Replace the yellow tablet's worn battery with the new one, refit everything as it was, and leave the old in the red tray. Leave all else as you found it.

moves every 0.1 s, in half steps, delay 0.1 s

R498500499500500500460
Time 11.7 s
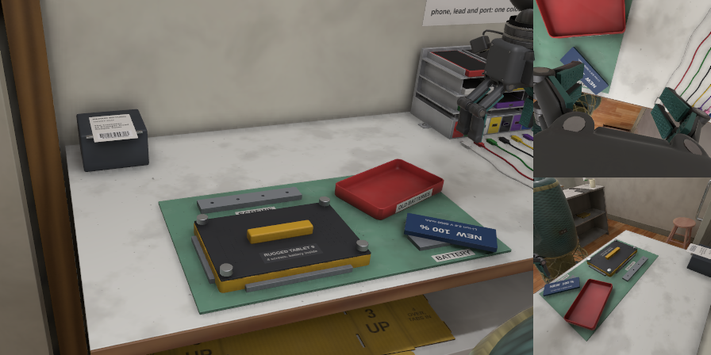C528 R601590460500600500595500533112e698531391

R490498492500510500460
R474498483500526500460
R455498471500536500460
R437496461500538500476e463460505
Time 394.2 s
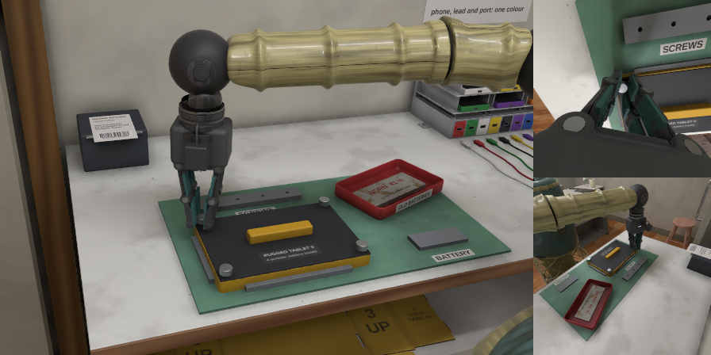C528 R484617436500600500596500471013e604553438

R500502500501604498500
R500502500500600500500e495468488
R500502500500568500500
hold
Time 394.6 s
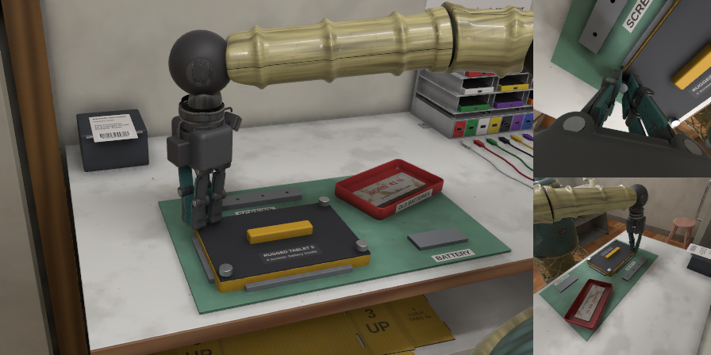C528 R484617436500600500556500417013e603547435

R500502500500504500500
hold
R500502500500500500511
hold
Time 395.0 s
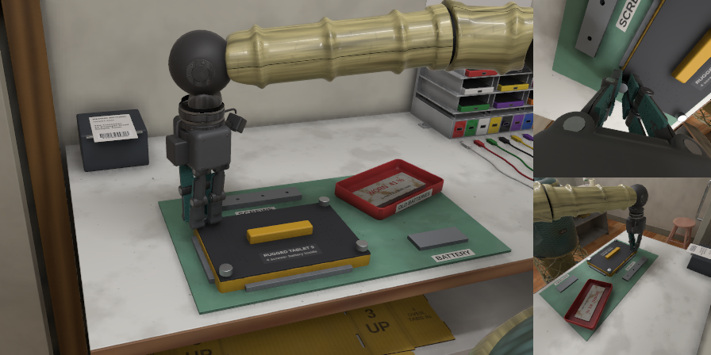C528 R484617436500600500553500415018e603546435

R500500500500494500500
R500498500500462500500e500516506
R498498499500422500500e501530511
R500500500500402500500e501530511
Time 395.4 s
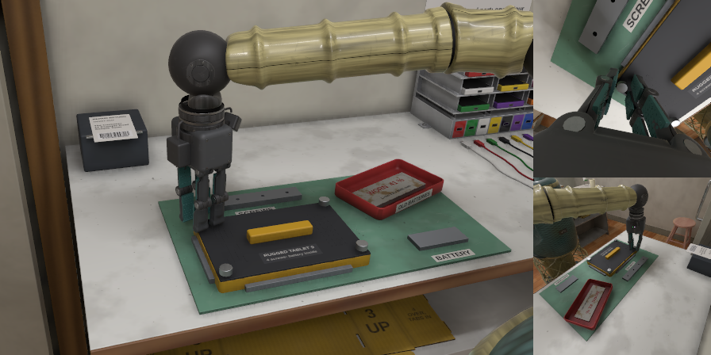C528 R484617436500600500576500435024e603550436

R500500500500396500500e501530511
R501498498500396500500e501530511
R498500499500396500500e499530510
R498500499500396500500e499528508
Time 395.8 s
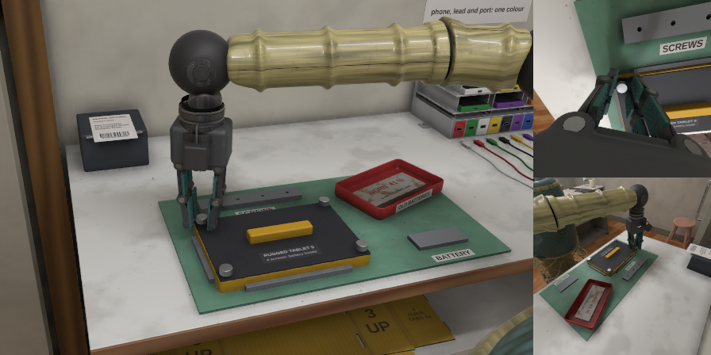C528 R484617436500600500600500510024e604556439

R500502500500398500500e498528508
R500500500500398500500e500524506
R500500500502396501500e500522506
R501500498502396501500e500524506
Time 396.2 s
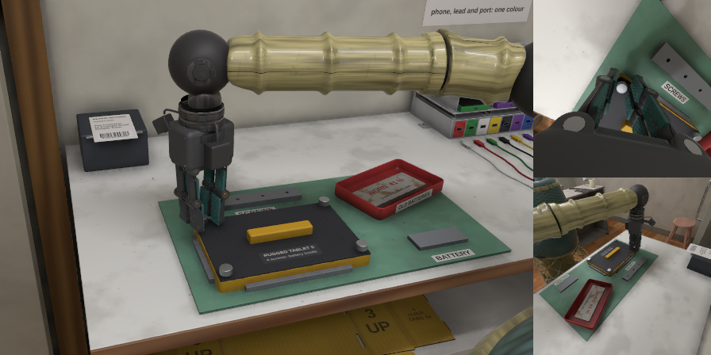C528 R484617437500600500563500578024e604562440

R501500498500400500500e498522506
R498500499500402500500e494520504
R498500499500402500500e499518504
R500500500500400500500e499520504
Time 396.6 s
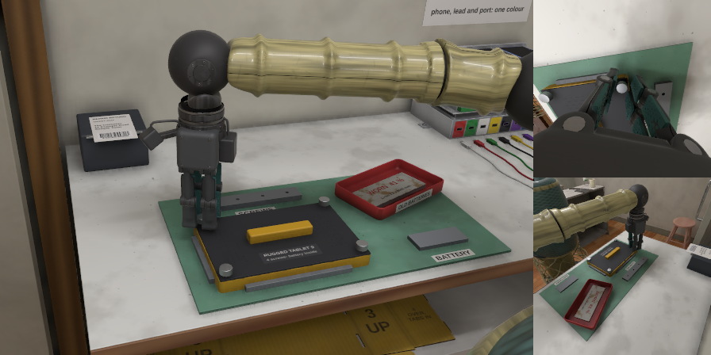C528 R484617436500600500492500600024e603567441

R500500500500400500500e499520504
R500500500500402500500e499518504
R500498500502402501500e497516503
R501500498500402500500e497518503
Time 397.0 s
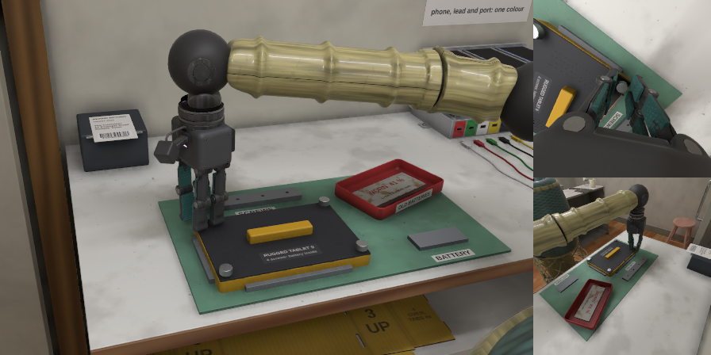C528 R484617437500600500425500566024e603571442

R501502498500402500500e497520503
R498500499500402500500
R498500499500402500500e499514502
R500500500500400500500e501518503
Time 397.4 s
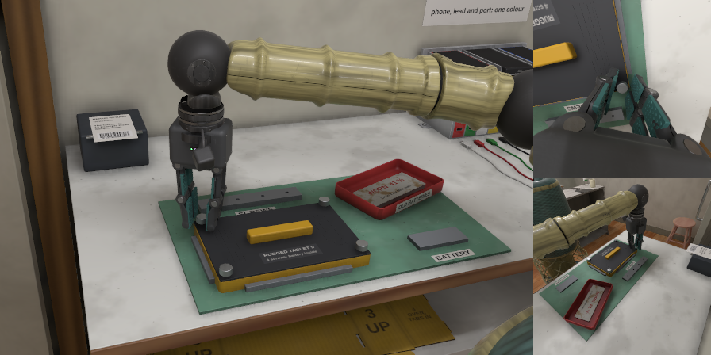C528 R484617436500600500400500497024e602574443

R500500500500400500500e501516503
R500498500500402500500e499514502
R499500497500402500500e499514502
R498502499500402500500e499514502
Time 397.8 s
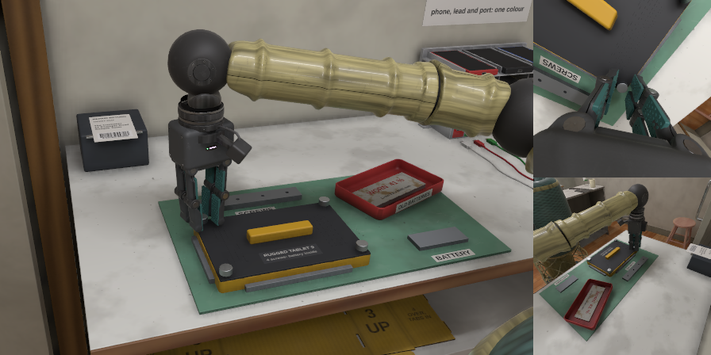C528 R484617436500600500430500429024e602577443

R500500500500402500484e497512501
R500500500500430500500
hold
R500498500500524500500e500498500
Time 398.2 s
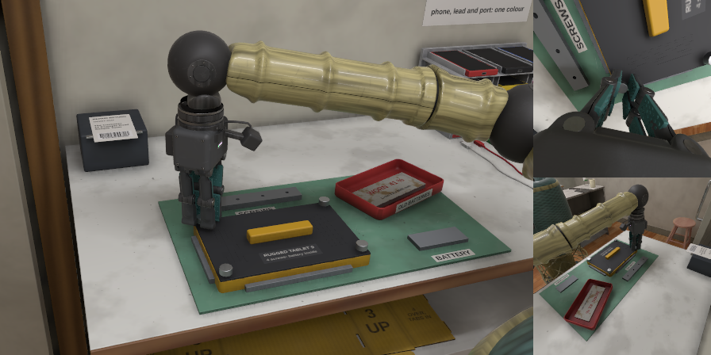C528 R484617436500600500473500404013e602579443

R500498500500570500500e504492499
R500498500500594500500e503488499
R500498500500600500500e503488499
R500498500500598500500e503488499
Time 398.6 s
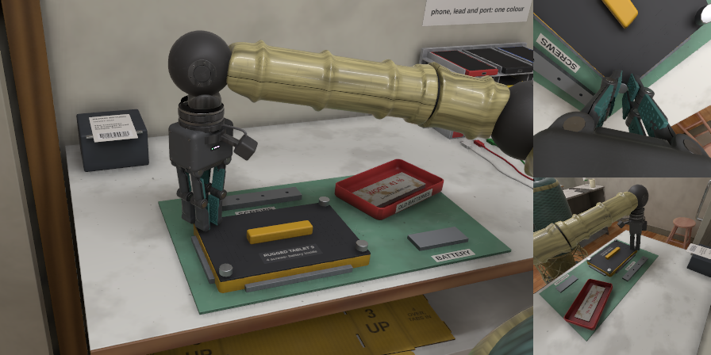C528 R484617436500600500421500439013e602577443

R500498500500598500500e501486498
R500498500500600500500e499484497
R500498500500600500500e499484497
R500498500500598500500e499484497
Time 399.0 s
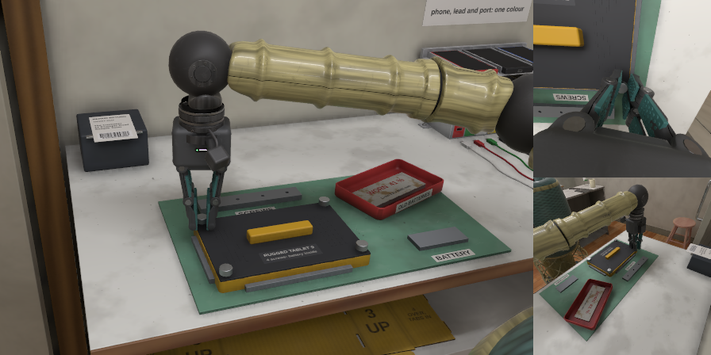C528 R484617436500600500401500510013e603574443

R500498500500598500500e499484497
R500498500500600500500e497482497
R500498500498600499500e497482497
R500498500498598499500e501480496
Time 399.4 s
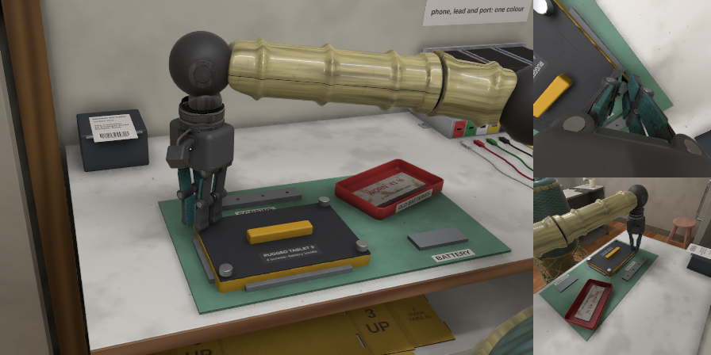C528 R484617436500600500435500576013e603570442

R500498500500598500500e499480496
R500498500501600498500e499480496
R500498500501600498500e499480496
R500498500500598500500e499480496
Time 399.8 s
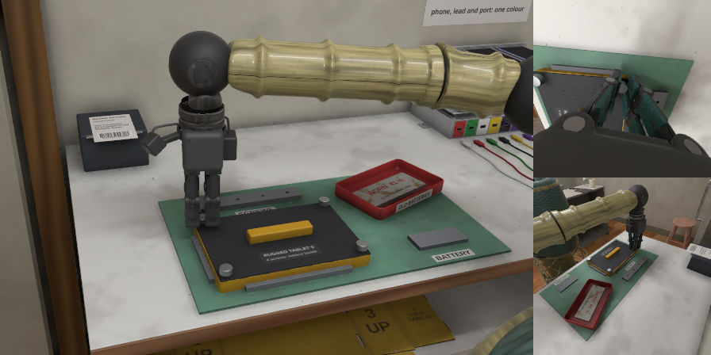C528 R484617436500600500505500600013e603566441

R500498500500598500500e497478495
R500498500500600500500e497478495
R500498500500600500500
R500498500498600499500e500476494
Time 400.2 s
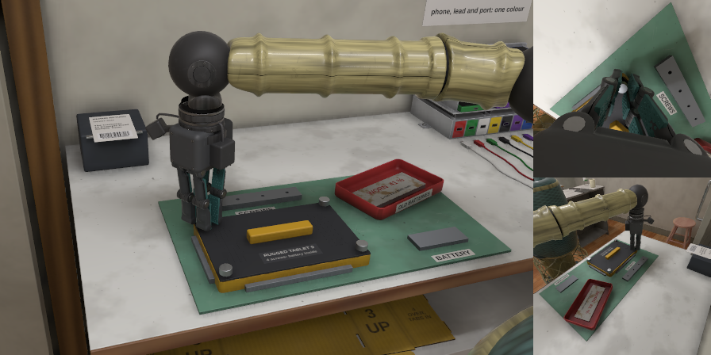C528 R484617436500600500573500568013e604561440

R500498500498602499500e500480494
R500498500500604500500e498476493
R500498500500604500500e498476493
R500498500500604500500e499472491
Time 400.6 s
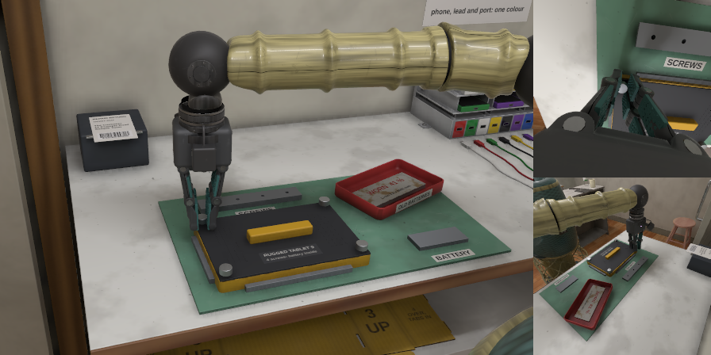C528 R484617436500600500600500496013e604556439

R500498500501604498500e497472491
R500498500501604498500
R500498500500604500500e495466488
R500498500500580500500
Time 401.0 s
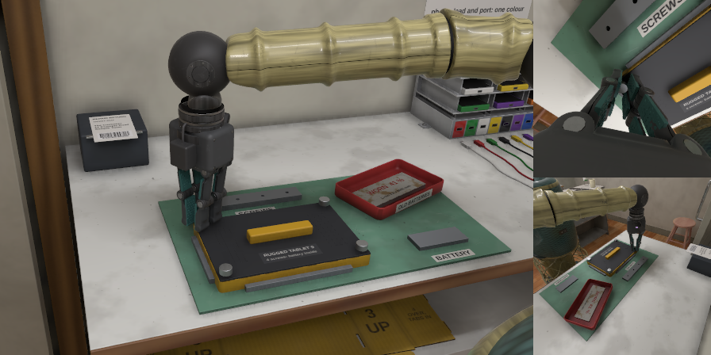C528 R484617436500600500567500426013e603549436

R500498500500536500500
R500498500500508500500
hold
hold
hold
